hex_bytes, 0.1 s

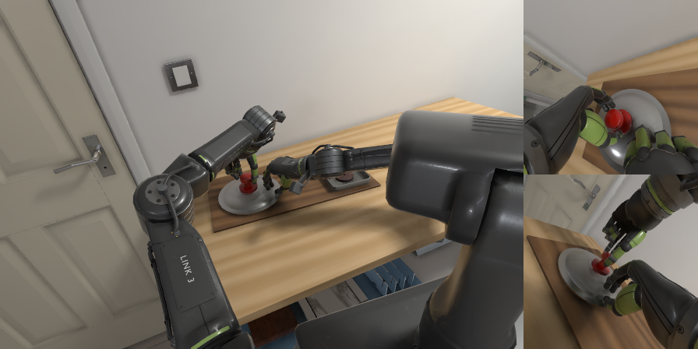R -33 493 671, -32 90 29, -69 -43 58, 11, tips 14 34 124, 24 60 125, 6 60 125, -10 41 66, -22 39 59. L -111 454 689, 1 100 0, 77 -1 -64, 46, tips 15 -17 124, 24 -77 125, 6 -78 125, -10 -40 62, -21 -39 58. Base. Camera 531, -8 55 83, 99 14 0

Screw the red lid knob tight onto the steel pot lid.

7FB7FE7FF800800800B748008008008008008008008008008008008008008008007FD80780780F7FE5E1A0F800800800800800800800800800800800800800800800800800800
